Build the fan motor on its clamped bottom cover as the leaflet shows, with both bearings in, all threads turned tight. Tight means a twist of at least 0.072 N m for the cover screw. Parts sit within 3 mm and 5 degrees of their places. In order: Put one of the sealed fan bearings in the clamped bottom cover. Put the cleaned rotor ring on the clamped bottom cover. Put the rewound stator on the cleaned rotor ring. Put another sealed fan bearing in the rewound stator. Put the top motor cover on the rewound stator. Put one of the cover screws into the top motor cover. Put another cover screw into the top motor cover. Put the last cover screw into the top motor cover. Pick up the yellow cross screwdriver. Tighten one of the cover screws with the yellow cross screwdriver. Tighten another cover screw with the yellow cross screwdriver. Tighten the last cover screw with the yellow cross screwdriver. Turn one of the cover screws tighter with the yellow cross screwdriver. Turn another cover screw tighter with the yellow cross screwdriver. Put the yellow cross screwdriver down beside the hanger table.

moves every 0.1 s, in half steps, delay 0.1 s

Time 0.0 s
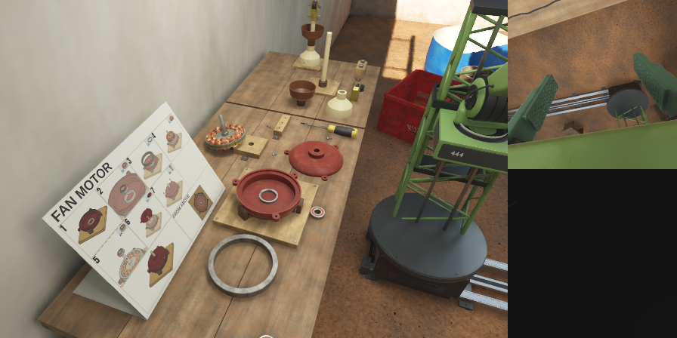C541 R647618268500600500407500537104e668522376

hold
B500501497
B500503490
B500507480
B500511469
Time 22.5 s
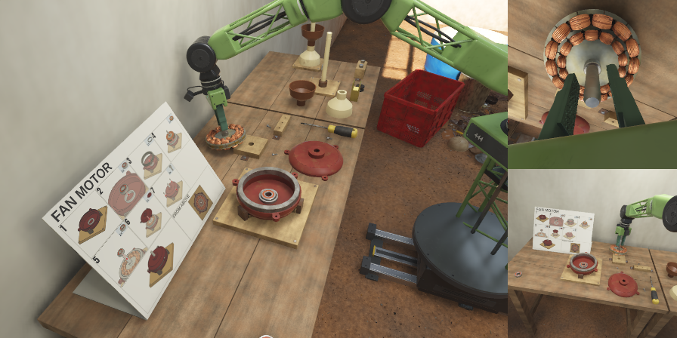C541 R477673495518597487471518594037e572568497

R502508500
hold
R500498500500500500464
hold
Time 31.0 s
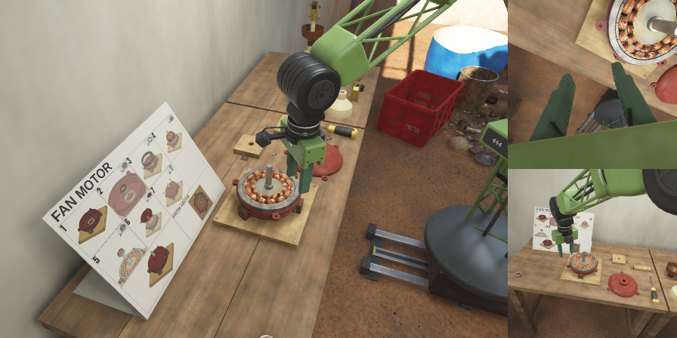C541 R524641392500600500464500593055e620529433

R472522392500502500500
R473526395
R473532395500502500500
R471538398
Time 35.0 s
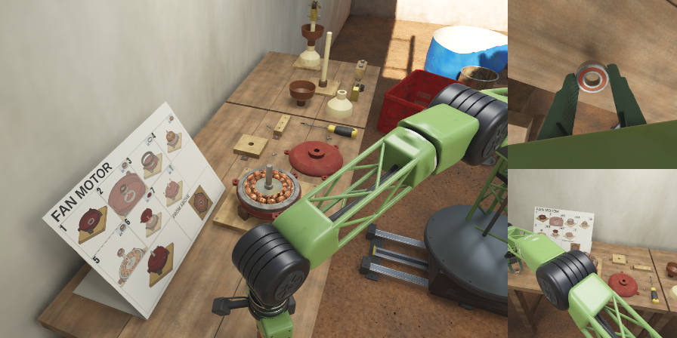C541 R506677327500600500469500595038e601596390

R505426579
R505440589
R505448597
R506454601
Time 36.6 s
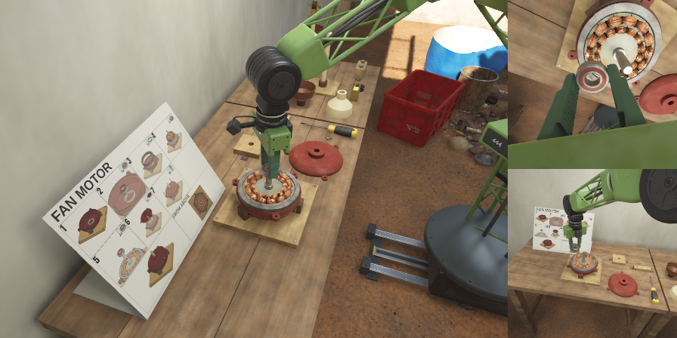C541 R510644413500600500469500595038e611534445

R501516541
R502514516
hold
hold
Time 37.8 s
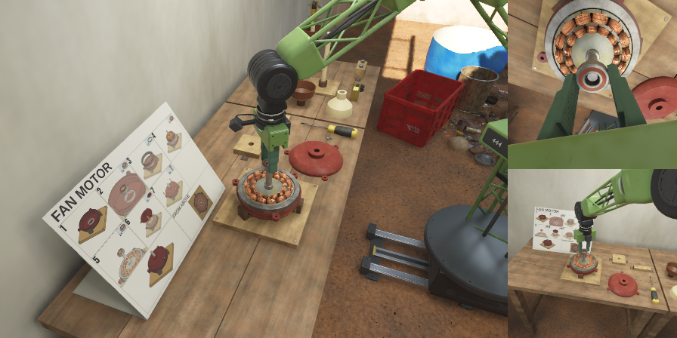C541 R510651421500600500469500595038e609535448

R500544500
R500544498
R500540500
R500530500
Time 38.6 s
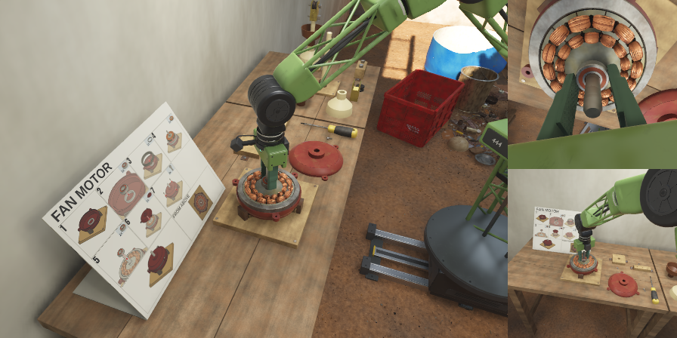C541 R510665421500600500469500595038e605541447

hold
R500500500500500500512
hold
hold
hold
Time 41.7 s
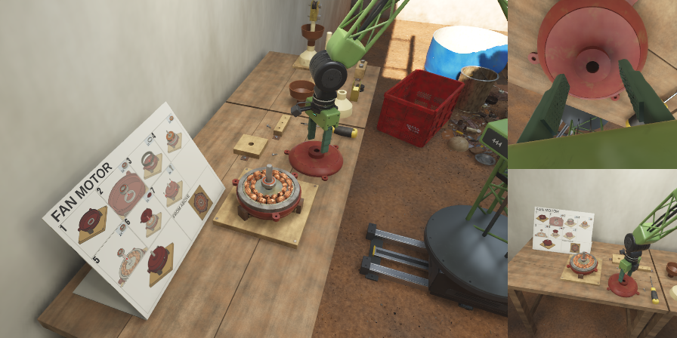C541 R550672473500600500460500592066e621518476

R500520500
R500538500
R500544500
R500532500
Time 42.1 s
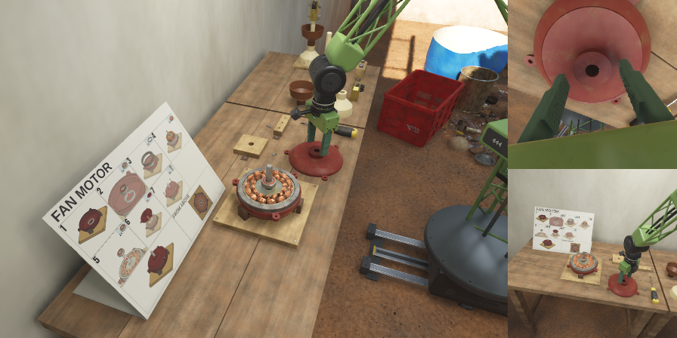C541 R550677473500600500460500592066e619520476

R500520500
hold
hold
R500500500500500500460
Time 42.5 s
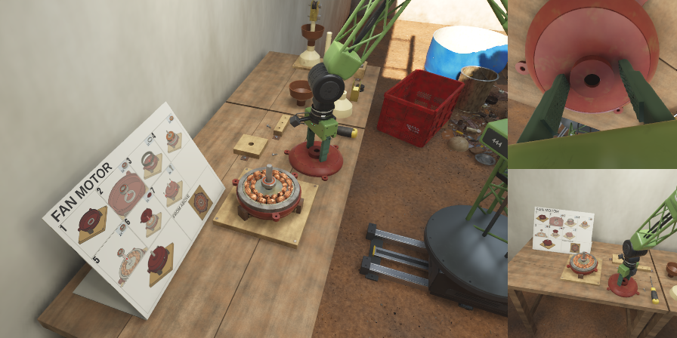C541 R550681473500600500460500592066e616523476

R500500500500500500460
R500500500500500500460
R500500500500500500460
R500500500500500500490
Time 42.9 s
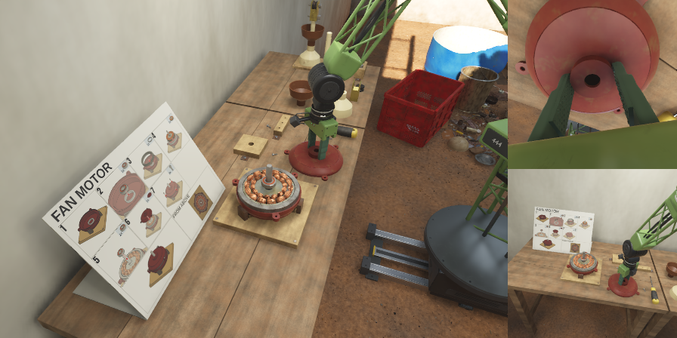C541 R550681473500600500460500592050e616523476

R500500500500500500490
R500500500500500500490
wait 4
R500472500
R497442497
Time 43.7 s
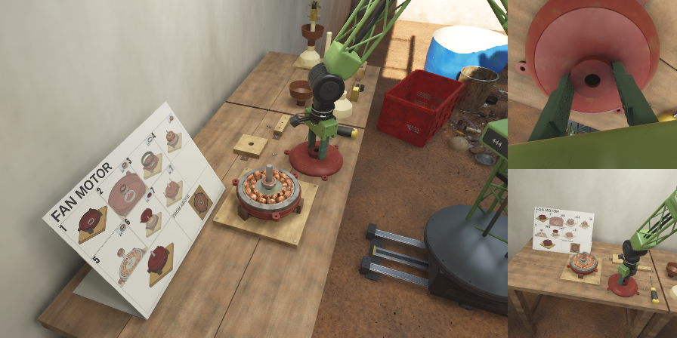C541 R550681473500600500460500592050e617522476

R491414486
R480406474
R466406458
R454414443
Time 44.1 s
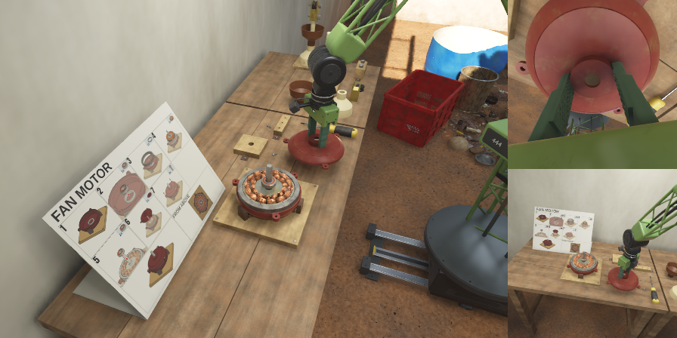C541 R547663469500600500460500592050e626514474

R446428430
R443436427
R440444423
R437452420
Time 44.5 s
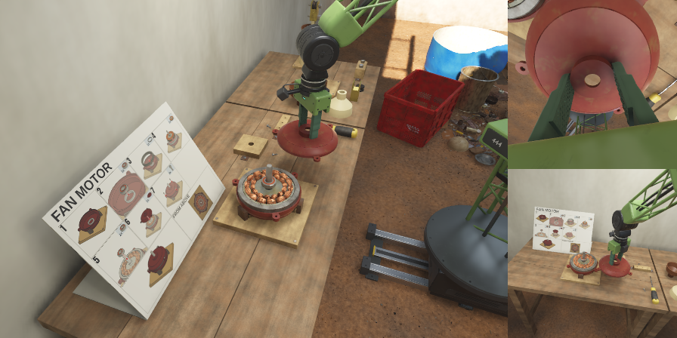C541 R537649456501600500460500592050e627514468

R434460416
R432464415
R432472415
R434482414
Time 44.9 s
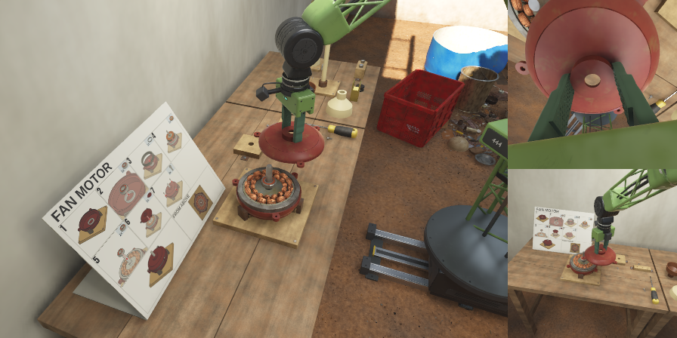C541 R523640438501600500460500592050e622520458

R443502427
R455522444
R475536471
R492540490
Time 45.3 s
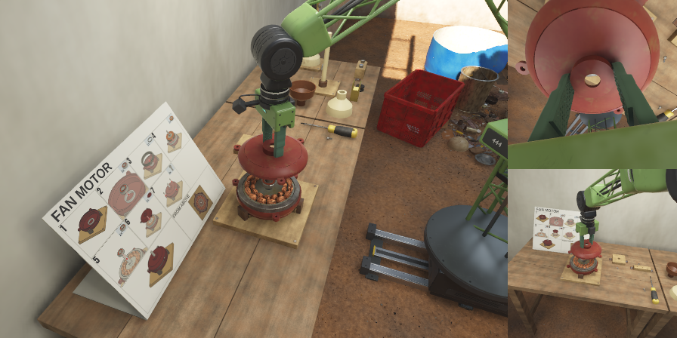C541 R510641422500600500460500592050e612532448

R502524500
hold
hold
hold
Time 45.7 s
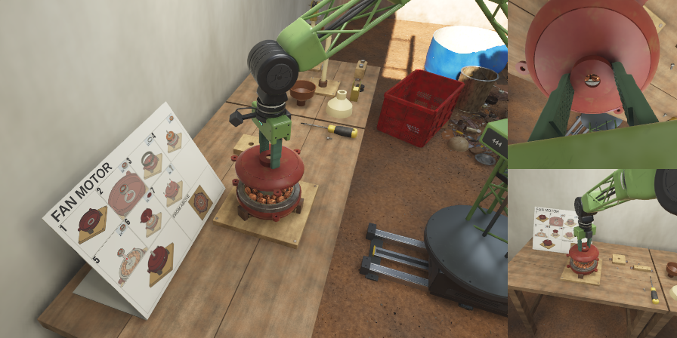C541 R510646421500600500460500592050e611533448

R498508500
R498516500
R500518500
R502514500
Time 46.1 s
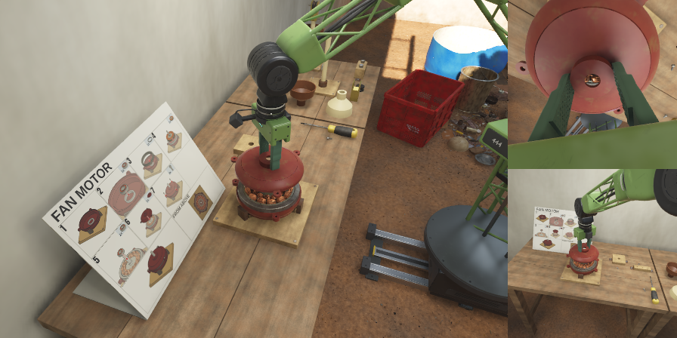C541 R510648421500600500460500592050e610534448

R500518500
R500524500
R500534502
R500540502
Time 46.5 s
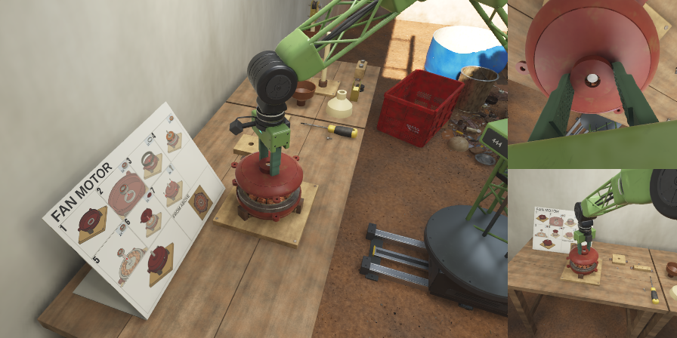C541 R510653421500600500460500592050e608536448

R500536500
R502526500
R500516500
R500516500
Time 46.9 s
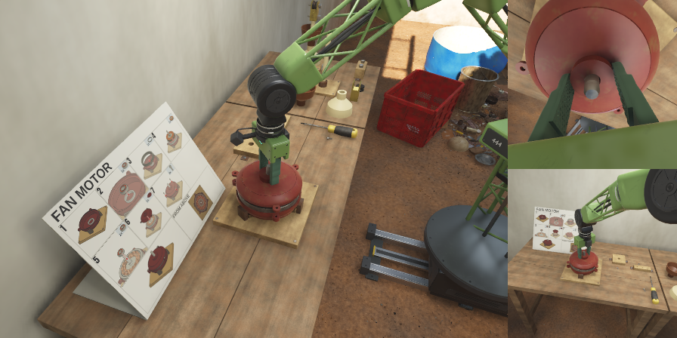C541 R510660421500600500460500592050e606539447

R500514500
R500512500
R500508500
hold
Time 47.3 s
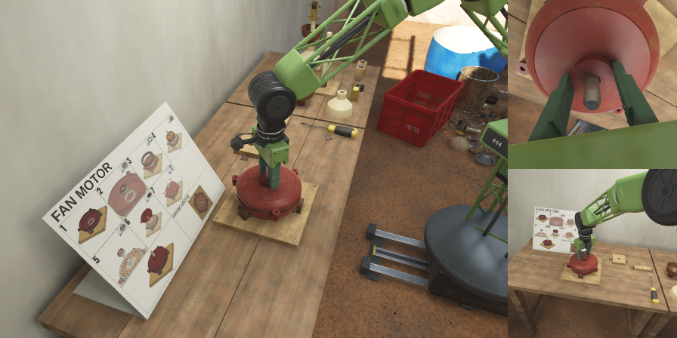C541 R510664421500600500460500592050e605540447

hold
R500500500500500500511
hold
hold
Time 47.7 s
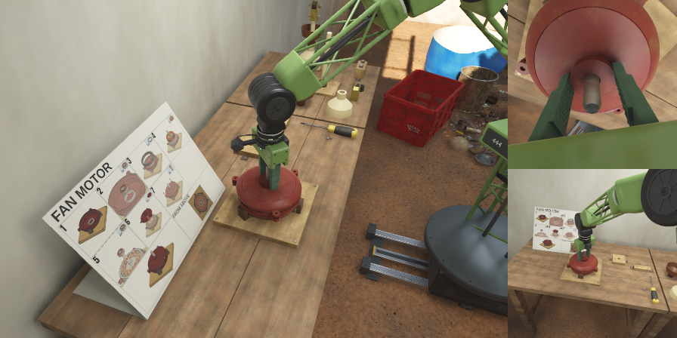C541 R510664421500600500460500592057e605540447

hold
hold
hold
R500470500
R500438500
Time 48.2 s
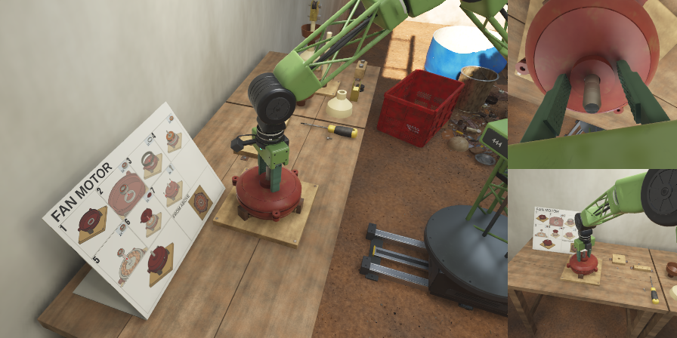C541 R510664421500600500460500592061e605540447

R502414500
R500416500
R500430500
R500448500
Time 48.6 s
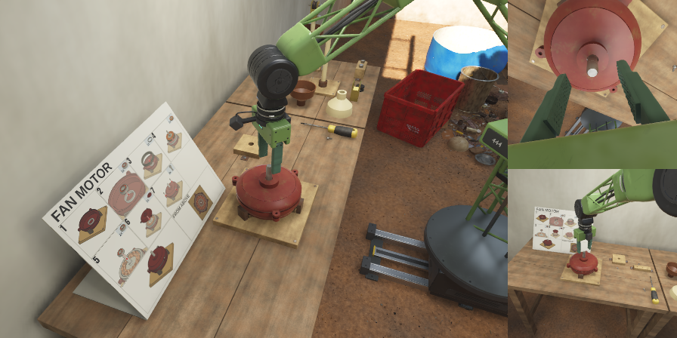C541 R510645421500600500460500592061e611533448

R500474500
hold
R500498500
hold
R500500500 B500499499
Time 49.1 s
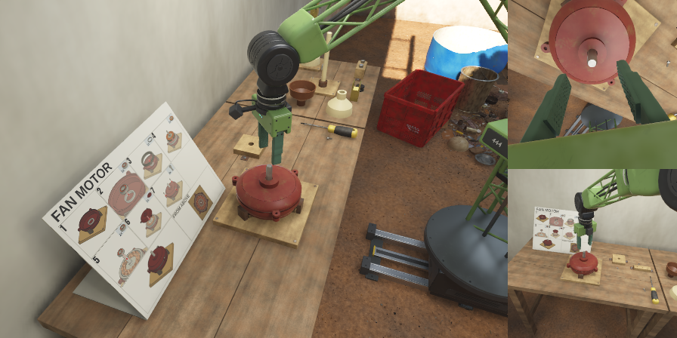C541 R510641421500600500460500592061e612531449

B500499489
B500500473
B500501455
B500500444
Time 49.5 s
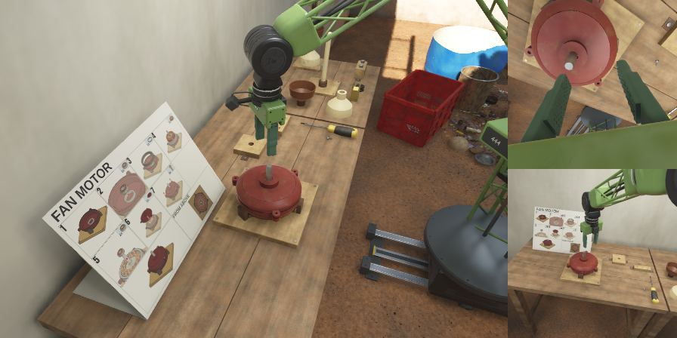C541 R506641439500600500467500594061e610531459

B500500441
B500500447
B500500460
B500500478
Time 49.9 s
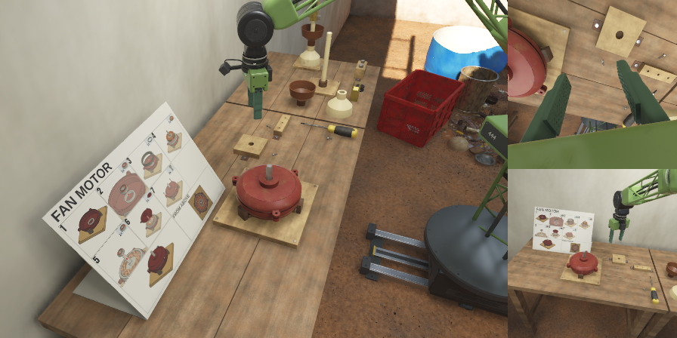C541 R501641478500600500482500598061e607531482

hold
hold
hold
hold
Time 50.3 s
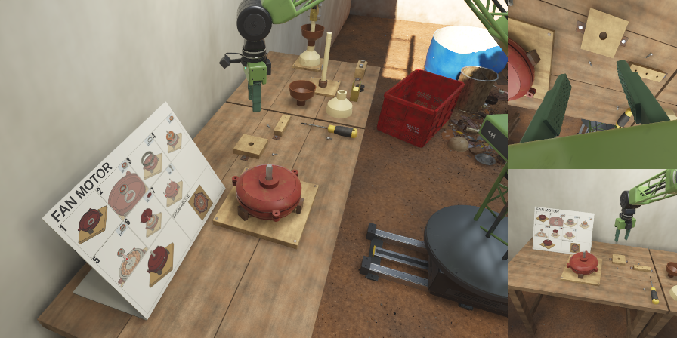C541 R501641481500600500483500598061e607531483

R504498501500500498460
R526492507500502492460
R551488515502504483460
R577496522503504475463
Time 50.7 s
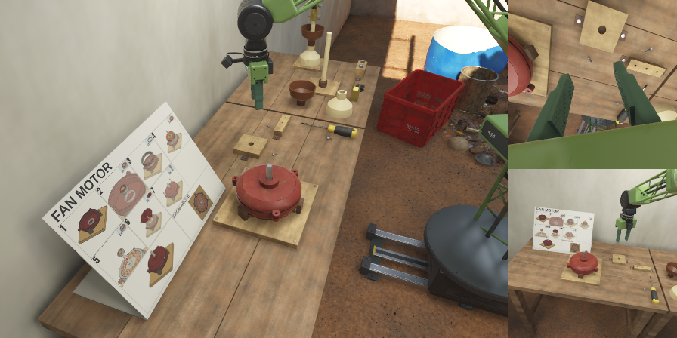C541 R507640482506600501484501599040e609530484

R594512526504504470500
R603522528503506469500
R603526528504506470500
R599532531504506470500
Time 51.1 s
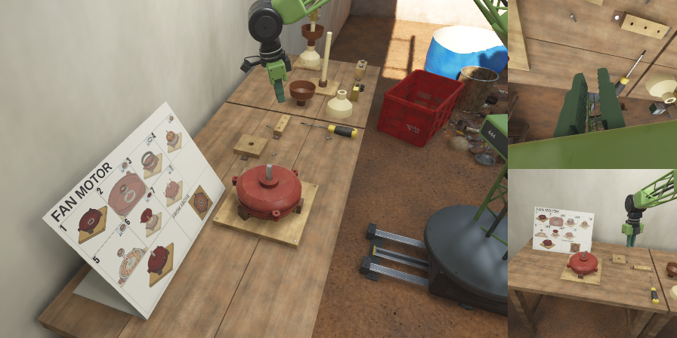C541 R528644488527596502488501599016e612526486

R597536530504506470500
R594544528504506470500
R594550526502504473500
R590556525502504473500
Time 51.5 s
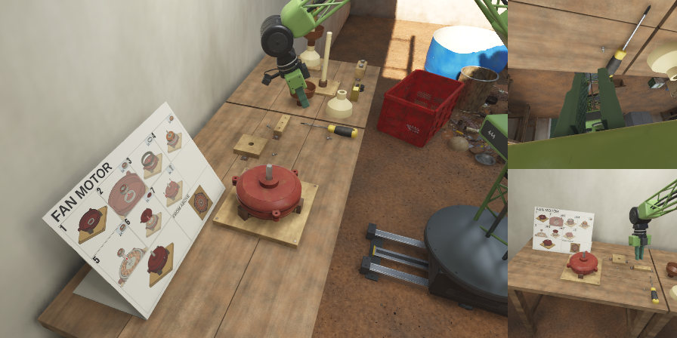C541 R548653494546589503492501600016e611527490

R583560524503504475500
R575570522503504477500
R568576520502504479500
R550580513502502483500
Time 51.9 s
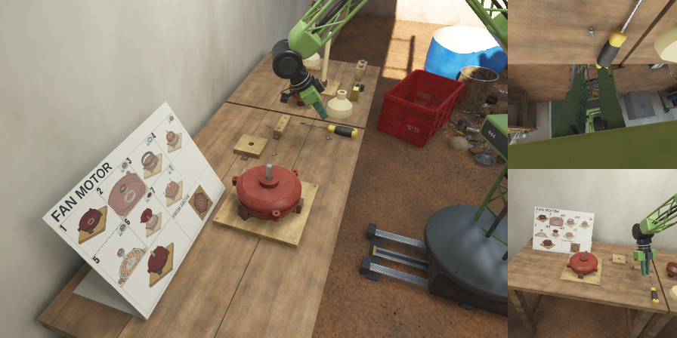C541 R564667499560580502495500600016e606533493

R533576509502502489500
R517560504
R509540504500500498500
R502518500
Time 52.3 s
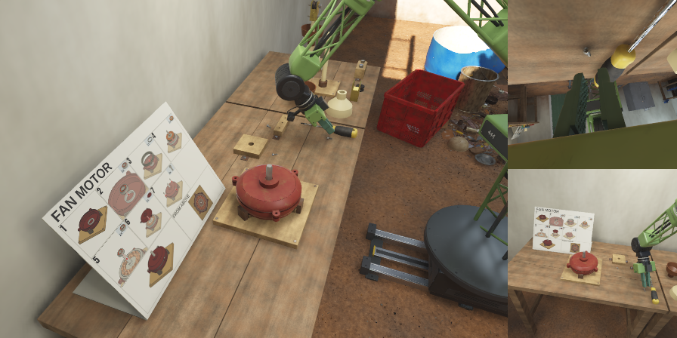C541 R569680500564577503496500600016e600541494

R498506500
hold
hold
R500512498500506500500
